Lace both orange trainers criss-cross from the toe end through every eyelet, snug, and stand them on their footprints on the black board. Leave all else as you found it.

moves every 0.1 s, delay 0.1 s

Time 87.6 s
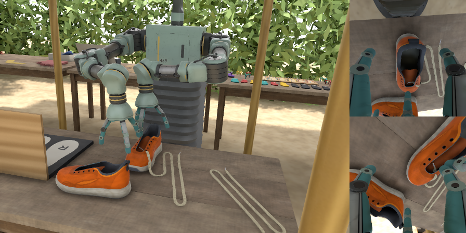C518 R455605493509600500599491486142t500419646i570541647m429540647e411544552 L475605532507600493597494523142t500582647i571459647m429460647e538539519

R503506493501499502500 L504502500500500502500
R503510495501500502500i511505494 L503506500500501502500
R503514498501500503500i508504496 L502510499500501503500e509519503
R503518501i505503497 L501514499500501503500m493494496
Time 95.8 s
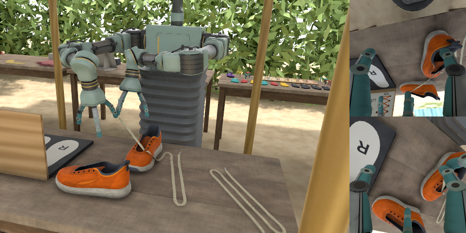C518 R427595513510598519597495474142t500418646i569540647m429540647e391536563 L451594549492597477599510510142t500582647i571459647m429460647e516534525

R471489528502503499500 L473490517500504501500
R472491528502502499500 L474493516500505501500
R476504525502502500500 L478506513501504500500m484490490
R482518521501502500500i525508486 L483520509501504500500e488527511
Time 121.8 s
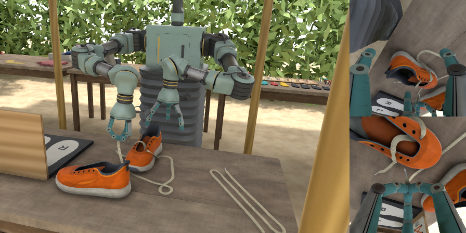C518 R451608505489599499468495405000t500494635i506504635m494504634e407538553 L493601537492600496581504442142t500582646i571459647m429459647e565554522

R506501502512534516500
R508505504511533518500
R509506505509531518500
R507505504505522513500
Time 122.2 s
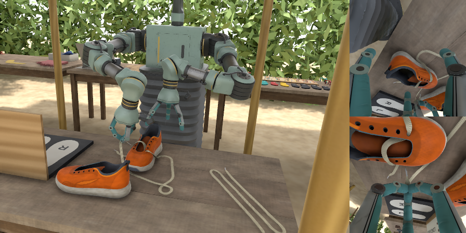C518 R453609505476595520435500424000t500494635i506504635m494504634e422533546 L494601537492600496581504442142t500582646i571459647m429459647e565554522

hold
hold
hold
hold
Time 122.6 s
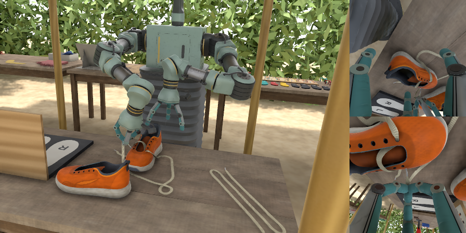C518 R454611506471591530422495438000t500494635i506504635m494504634e432534543 L494601537492600496581504442142t500582646i571459647m429459647e564554522

hold
hold
R502497504
R502496506501500500500
hold
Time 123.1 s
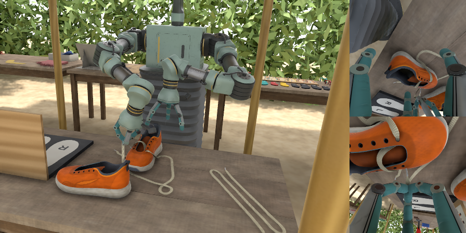C518 R455610507471591530422495437000t500494635i506504635m494504634e432534543 L494601537492600496581504442142t500582646i571459647m429459647e565554522

hold
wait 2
R502500501
R503501501
R503502502
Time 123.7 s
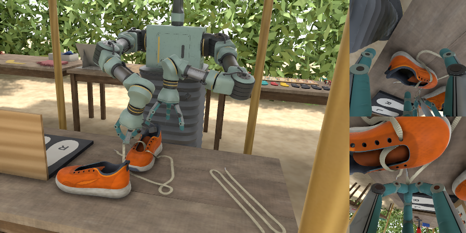C518 R455610507471591530422496437000t500494635i506504635m494504634e432533543 L494601537492600496581504442142t500582646i571459647m429459647e565554522

R503502502
R502502502
R503502502
R502502502
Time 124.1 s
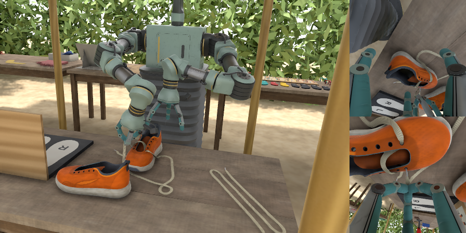C518 R456611508471591530422496437000t500494635i506504635m494504634e433534543 L494601537492600496581504442142t500582646i571459647m429459647e565554522

R502501502
R501501502
hold
hold
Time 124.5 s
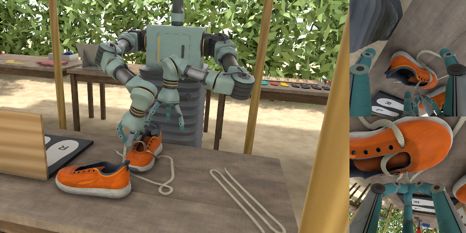C518 R457612508470591530422496437000t500494635i506504635m494504634e434535543 L494601537492600496581504442142t500582646i571459647m429459647e565554522

hold
L501510498500497500500
R500499501 L502522495500495500500e506525511
R500500501501500499500 L503532495
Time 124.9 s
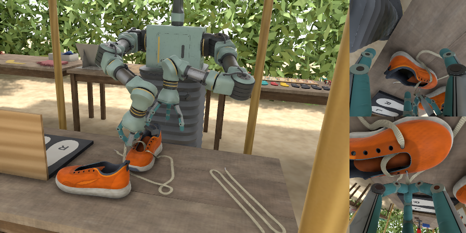C518 R457612508471591530422496437000t500494635i506504635m494504634e434535543 L494602536492600496582504443142t500582646i571459647m429459647e565555522

R501500501502501498500 L502533498
R501500501 L501528500
R500500501502501498500 L499523501
R500500501 L499519501
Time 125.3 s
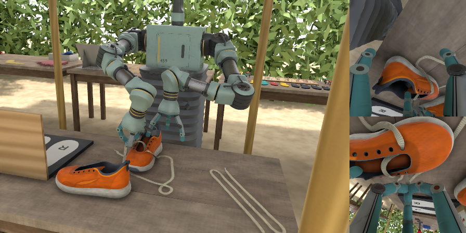C518 R457613507472591532422498438000t500494635i506504635m494504634e435536543 L494613535493600496584504446142t500582646i571459647m429459647e567565527

R500500501502500499500 L499517502
R501500501502500499500 L500517501e502519511
R500500501502500498500 L500516501
R500502501504501497500 L500513501m499500500
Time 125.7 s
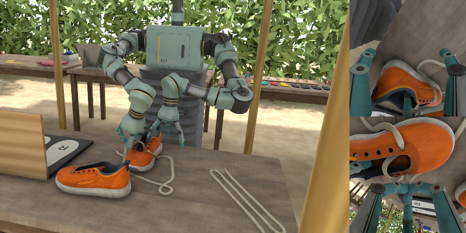C518 R458613507474590535421501438000t500494635i506504635m494504634e436537543 L494619535492600496584504446142t500582646i571459647m430459647e567570530

R500503501506502495500 L499509501
R501504501509502493500 L499505501m499501500
R501504500510502492500
R502503499509502493500 L500500501
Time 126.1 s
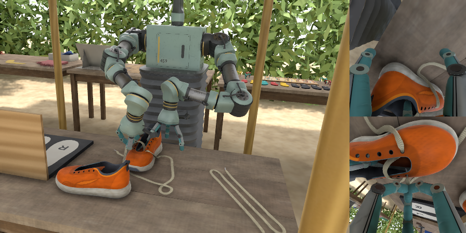C518 R458615507480589542421510440000t500494635i506504635m494504634e439539543 L494623535492600496584504445142t500582647i571459647m429459647e568574533

R502504501508502494500
hold
hold
hold
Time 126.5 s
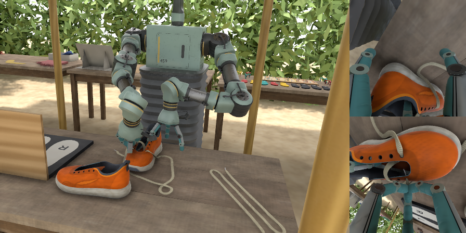C518 R459616507487586550420521443000t500494635i506504635m494504634e450545544 L494623535492600496584504445142t500582647i571459647m429459647e568574533

R499498504500500500500
hold
hold
Lm499501499
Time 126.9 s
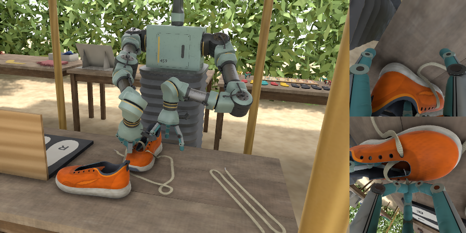C518 R459616507487586550420521443000t500494635i506504635m494504634e451545544 L494623535492600496584504445142t500582647i571459647m429459647e568574533

hold
hold
R499499503
R500500503
R501500504 Lm499502501
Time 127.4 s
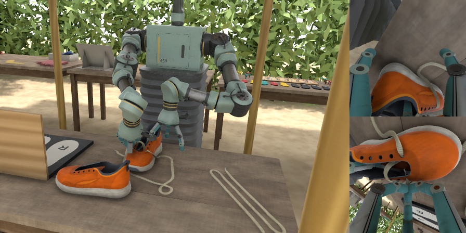C518 R459616507487586550420521443000t500494635i506504635m494504634e451545544 L494623535492600496584504445142t500582647i571459647m429459646e568574533

R502500504
hold
R500499504
L499494501
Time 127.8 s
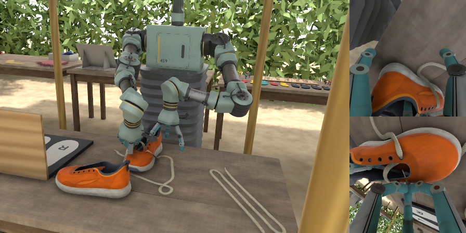C518 R460617507487586550420521443000t500494635i506504635m494504634e454546544 L494623535492600496584504445142t500582647i571459647m429459647e568574533

L499488501m500501500
R499498504 L499483501
R500499504 L500481501
R501499504 L500481501
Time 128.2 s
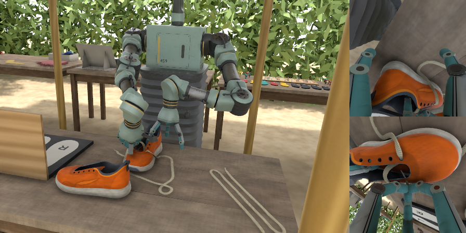C518 R460617507487586550420521443000t500494635i506504635m494504634e453546544 L494620535492600496584504445142t500582647i571459647m429459647e567572531

R501500505 L500481501
R501500505 L500481501
R501500505 L500480501
R501499505 L499476501m501500500e498484492
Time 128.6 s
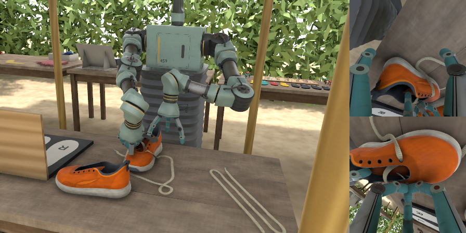C518 R460618507487586550421521443000t500494635i506504635m494504634e455547544 L494614535492600496584504445142t500582647i571459647m428460646e567567528

R501499505t500507495i492495494m507495494 L499472502m501499500
Rm508495494 L497469504500503500500
Ri491495493 L497469506500505500500
L497477507500505500500
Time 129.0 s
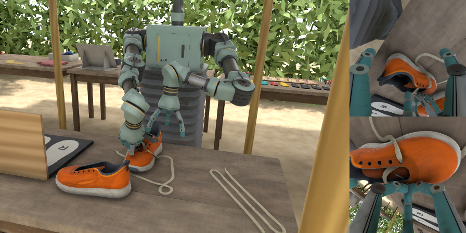C518 R461618506487586550420521443000t500494635i506504635m494504634e458547545 L494606535492600496583504445142t500582647i571459647m429459647e566560525

hold
hold
hold
hold
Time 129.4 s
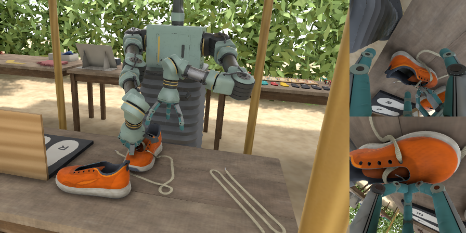C518 R461618506487586550420521443000t500494635i506504635m494504634e459548545 L494600537492600496581504442142t500582647i571459647m429459647e565554522

R499498505t500506495i493496494m507495494
R498497505t500500496i498499496m501499496
Rt500494498i505503498m495502498
Rt500492499i507504499m493504499
R499497505t500493500i507504500
R499496505i506503500
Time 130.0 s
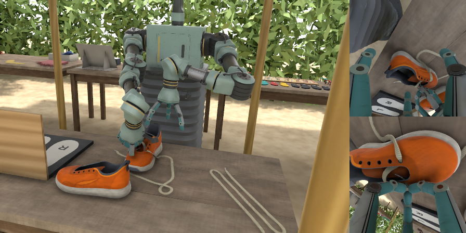C518 R461618506487586550420521443009t500487633i510506632m489506632e459548545 L494600536492600496581504442142t500582647i571459647m429459647e565554522

R499493504i505503501
R498489503i504502501
R498486501i501501501
R497485501i499499500
